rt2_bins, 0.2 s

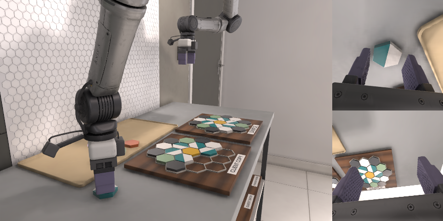R 230 -230 266, 0 0 -100, 0 -100 0, 94. L 110 506 32, 0 0 -100, 73 -68 0, 57. Base. Camera -243 872 309, 46 -86 -23, -88 -47 0

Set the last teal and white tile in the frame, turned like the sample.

0 128 128 128 128 128 128 0 127 127 121 128 128 124 101 128 128 128
